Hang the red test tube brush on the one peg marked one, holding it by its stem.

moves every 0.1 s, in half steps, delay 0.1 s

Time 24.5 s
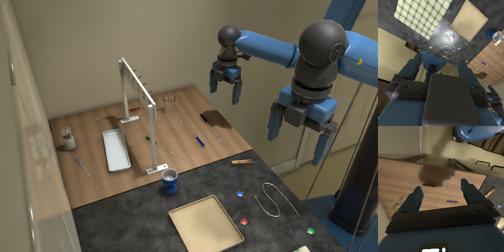C539 R533673511500600500570500429094e612628507 L554619380500600500430500571094e626585405

hold
B500497500
B501488500
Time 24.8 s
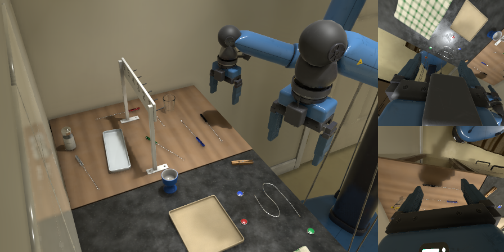C539 R533673511500600500570500429094e612628507 L554619380500600500430500571094e626585405

B502477500
B503466500
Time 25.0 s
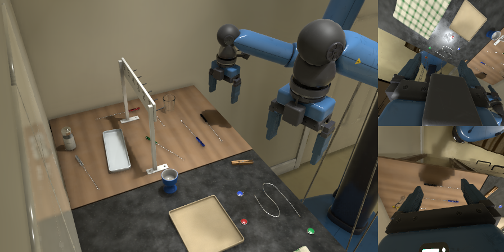C539 R532672512500600500570501429094e610628509 L553619381500600500430499571094e624585406

B503458500
B503453500
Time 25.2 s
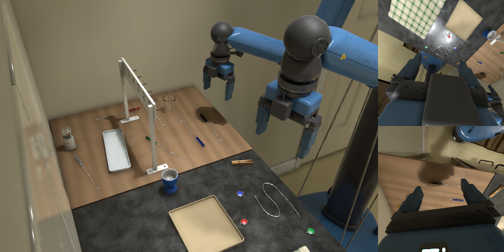C539 R526672518500600500570501429094e605628513 L546619387500600500430499571094e619585411

B503451500
B504452501
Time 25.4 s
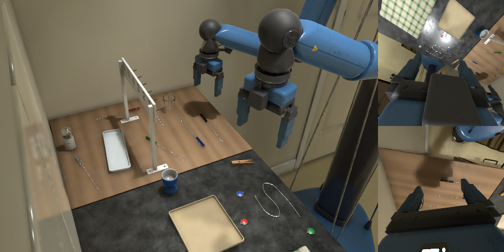C539 R516673526500600500570500429094e597628520 L537619395500600500430500571094e611585418

B503456501
B503463500
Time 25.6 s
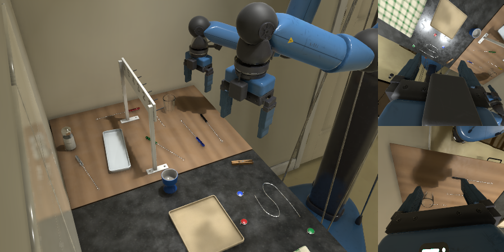C539 R508673533500600500570500429094e589628528 L529619402500600500430500571094e603585425

B502472500
B501483500
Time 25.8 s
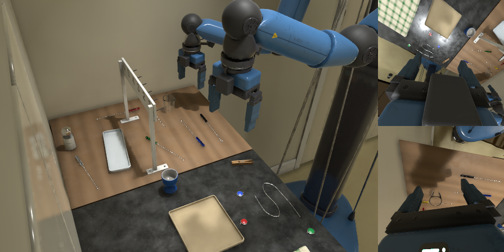C539 R502673538500600500570500429094e583628533 L523619407500600500430500571094e597585431

hold
hold
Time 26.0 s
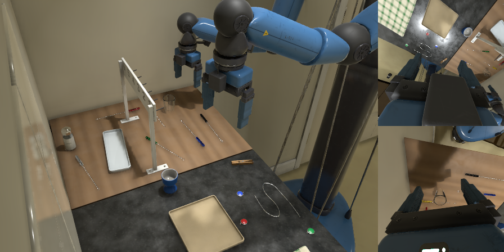C539 R500673540500600500570499429094e579628536 L520619410501600500430501571094e594585433

L510498493
hold
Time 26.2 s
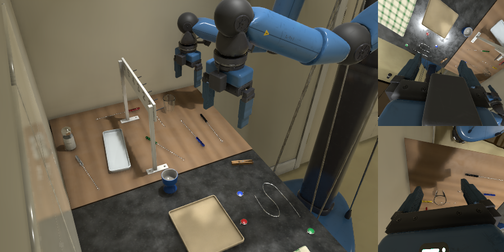C539 R501673540500600500570500429094e579628536 L521619409500600500430500571094e593585434

hold
hold
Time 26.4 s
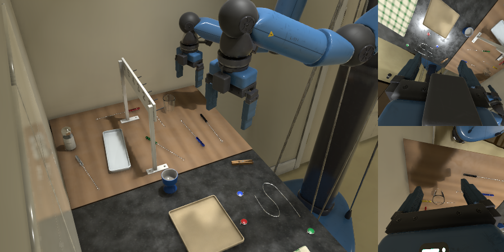C539 R502672539500600500570500429094e580628536 L523619408500600500430500571094e594585433

hold
hold
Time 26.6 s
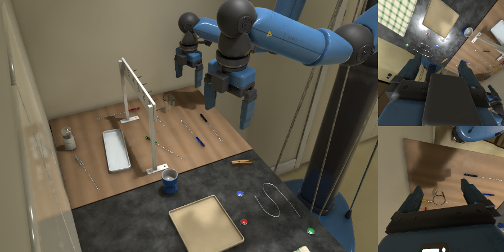C539 R501673539500600500570500429094e580628536 L522619409500600500430500571094e594585433

hold
R504496498
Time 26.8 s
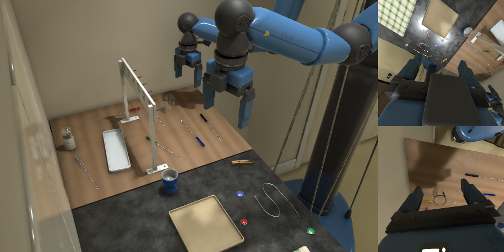C539 R500673540500600500570500429094e579628536 L521619409500600500430500571094e593585434

R500496498500504500460
R484492497498516500460
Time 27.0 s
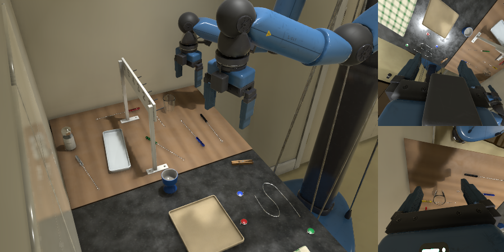C539 R501672539500600500570500428094e579628536 L522619409500600500430500571094e594585434

R468484494498532500460
R449474491496552502500
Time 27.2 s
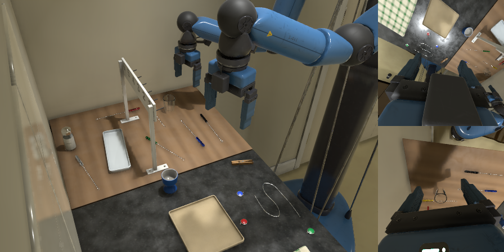C539 R499671539500600499564500423090e578628536 L522619409500600500430500571094e594585433

R439466488494566502460
R435460486494572502460
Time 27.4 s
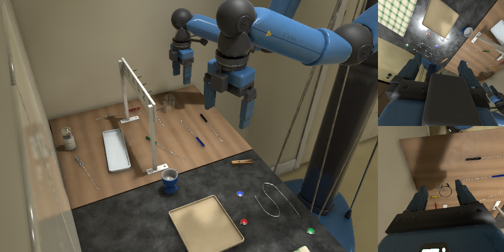C539 R492668538499600498545499411061e573627536 L522619409500600500430500571094e594585433

R435460486494572502464
R437460486494572500500
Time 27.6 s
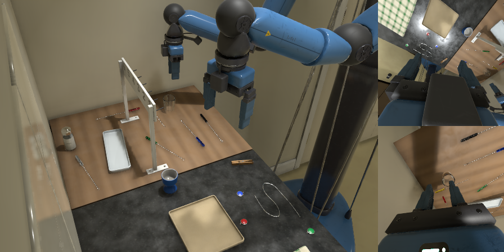C539 R485664536497600496519497402033e566625536 L522619409500600500430500571094e594585433

R437460486494572500500
R435462488494572502500
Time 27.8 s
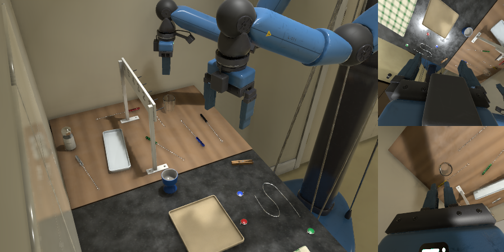C539 R478659534496600495491495401018e559623536 L522619409500600500430500571094e594585433

R435462488494572502500
R435460486494572502500
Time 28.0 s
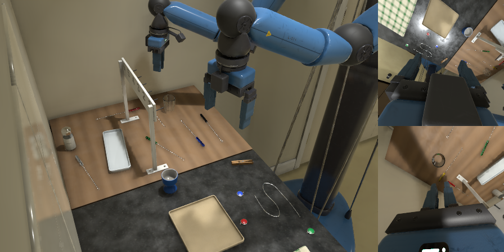C539 R471655533494600494464493407018e553620536 L522619409500600500430500571094e594585433

R437460486492570503500
R437460486492570503500
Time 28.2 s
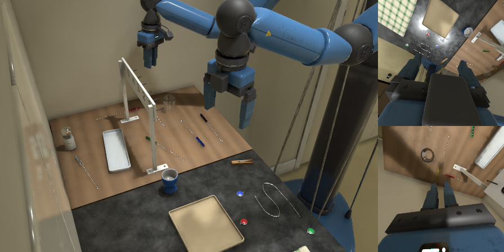C539 R463651532492599494441490420018e546617536 L522619409500600500430500571094e594585433

R437460488492572503500
R437460488492572503500
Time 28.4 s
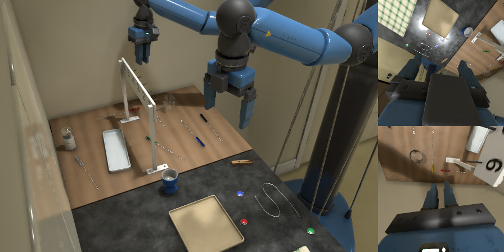C539 R456647530489599494421488439018e541613535 L522619409500600500430500571094e594585433

R439462486492572501500
R441462484492572501500
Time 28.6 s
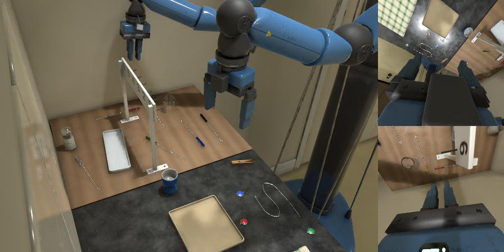C539 R449643529487599494408486463018e535609534 L522619409500600500430500571094e594585433

R443462484490570503500
R445464482488570503500
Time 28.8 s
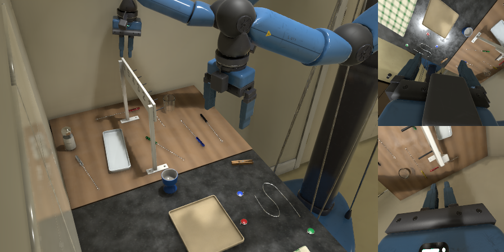C539 R443639527486599494402485490018e529604533 L522619409500600500430500571094e594585433

R449464479486570501500
R452468477482570499500
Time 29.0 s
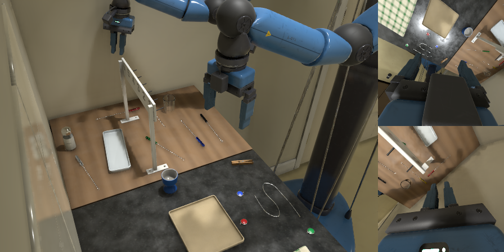C539 R437635525484598494403485517018e525599532 L522619409500600500430500571094e594585433

R456470477480570497500
R462474476480568495500
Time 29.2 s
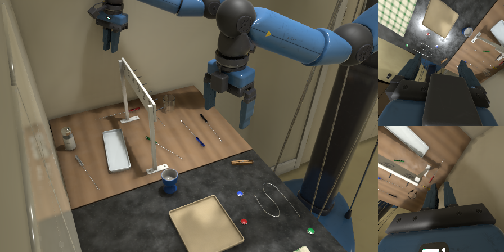C539 R433632523483598492408487537018e520594532 L522619409500600500430500571094e594585433

R469478480479564491500
R477484484479558489500
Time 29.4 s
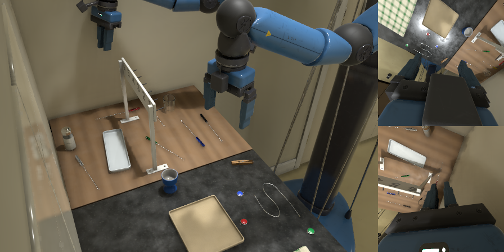C539 R428629520483598488425494565018e517589531 L522619409500600500430500571094e594585433

R483486489483552491500
R490492495487538493500
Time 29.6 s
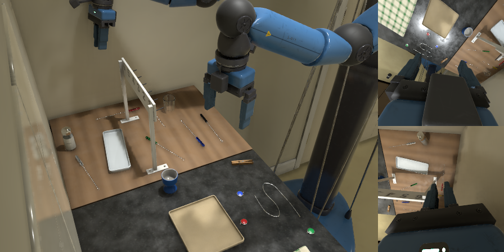C539 R425627518484597485440503580018e514584531 L522619409500600500430500571094e594585433

R496496498491526493500
hold
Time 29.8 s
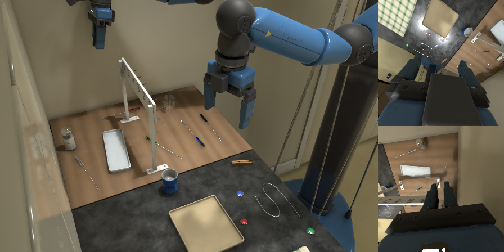C539 R424627518485597483451508587018e512582532 L522619409500600500430500571094e594585433

R500498500
hold
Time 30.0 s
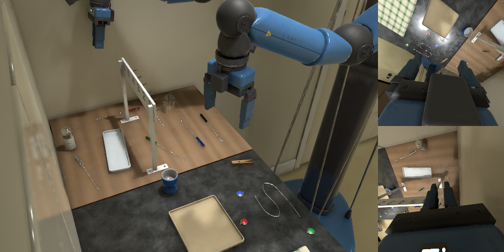C539 R424627517485597482454509588018e512581532 L522619409500600500430500571094e594585433

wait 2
R500504500 L500504500
R500512500e502516500 L500512500e500514500
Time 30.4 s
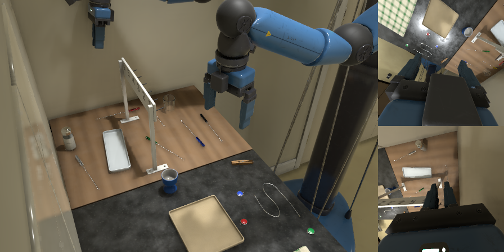C539 R424627517485597482454509588018e512581532 L522619409500600500430500571094e594585433

R502522500e502528500 L502522502e500526500
R502530500e502536500 L502530500e500534500
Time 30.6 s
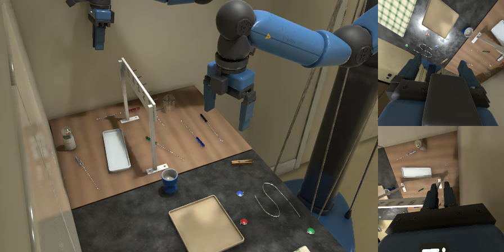C539 R424629517485597482454509588018e512582532 L522621409500600500430500571094e594586433

R500536500e500538500 L500538500e500538500
R500546500e500542500 L500546500e500542500
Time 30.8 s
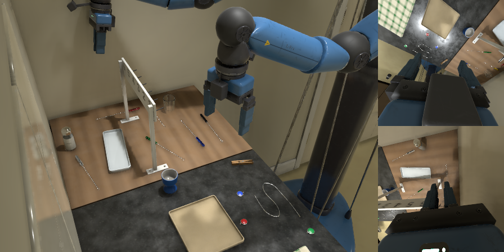C539 R424632517485597482454509588018e512586532 L522625409500600500430500571094e594590434

R500552500e502544500 L500552500e502544500
R500548500e502544500 L500548500e502544500
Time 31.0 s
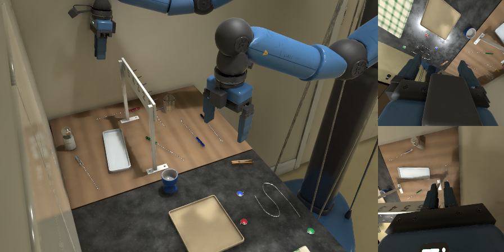C539 R424638517485597482454509588018e512591532 L522630409500600500430500571094e594594434

R500544500e500544500 L502544500e500544500
R500540500e500544500 L502542500e500544500
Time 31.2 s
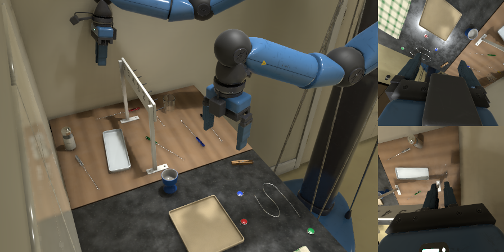C539 R424643517485597482454509588018e512595532 L522636409500600500430500571094e594599434

R502544500e502544500 L500544500e500544500
R500540500e500544500 L500540500e500540500
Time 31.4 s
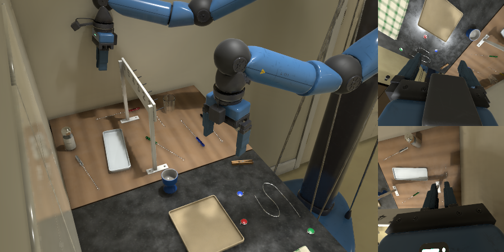C539 R424648517485597482454509588018e512600532 L522641409500600500430500571094e594605434

R500540500e500544500 L500540502e500542500
R500540500e500544500 L500542500e500544500
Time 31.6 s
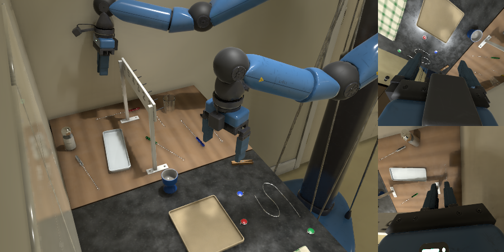C539 R424653517485597482454509588018e512605532 L522645409500600500430500571094e594609434

R502544500e502546502 L502542500e500544500
R502544500e502544502 L502542500e500544500
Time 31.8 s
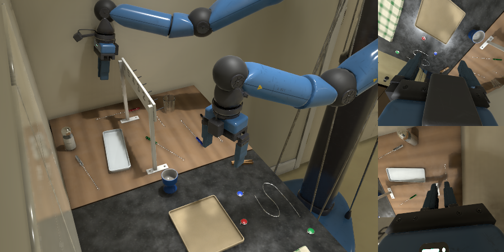C539 R424658517485597482454509588018e512610532 L522650409500600500430500571094e594614434

R500544500e500542502 L500544500e500542500
R500542502e500542502 L500544500e500542500
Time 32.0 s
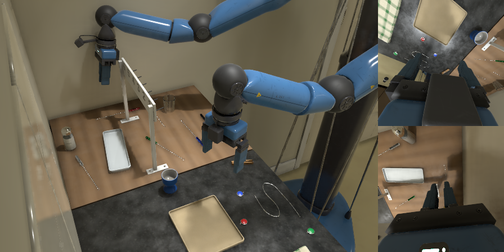C539 R424663517485597482454509588018e512615532 L522655409500600500430500571094e594619434

R500538502e500542502 L500540500e500542500
R500540500e500544500 L502540500e500542500
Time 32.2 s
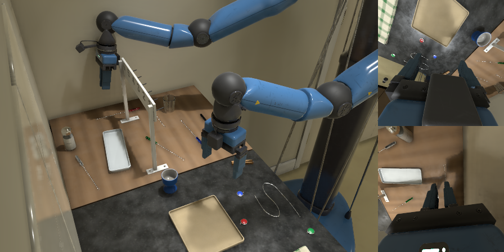C539 R424668517485597482454509588018e512620532 L522660409500600500430500571094e594624434

R500544500e502544500 L502542500e500544500
R502542500e502544500 L500542500e500542500
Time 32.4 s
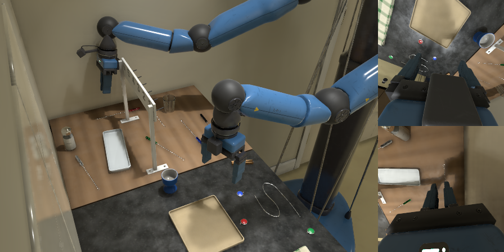C539 R424672517485597482454509588018e512624532 L522665409500600500430500571094e594628434

R502538500e500542500 L500540500e500540500
R500540500e500542500 L500540502e500542500
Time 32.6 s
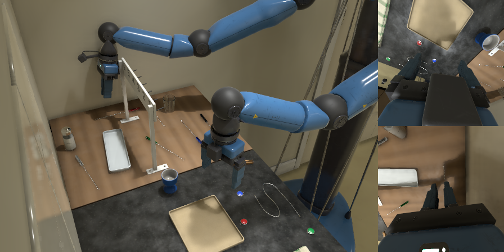C539 R424677517485597482454509588018e512629532 L522669409500600500430500571094e594633434

R500542500e500544500 L502542502e500544500
R500542500e500544500 L500542500e500544500
